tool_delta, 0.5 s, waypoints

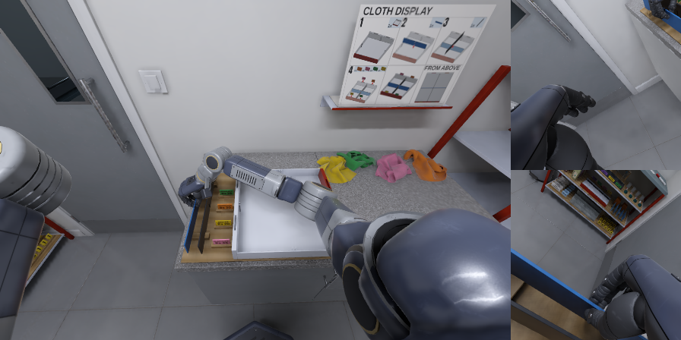R -222 577 406, 0 100 0, -100 0 -3, 0, tips 15 40 124, 18 52 124, 5 53 125, -13 53 122, -29 51 110. L -486 383 37, 1 100 0, 11 0 -99, 96, tips 15 12 123, 21 -106 124, 4 -106 125, -13 -107 122, -28 -104 102. Base. Head -26 44. Camera 646, 0 70 71, 100 0 0

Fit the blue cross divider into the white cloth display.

R500501464500500501500t505534481i502481490m500491495r501494497l502498499 L500500500 B500500500
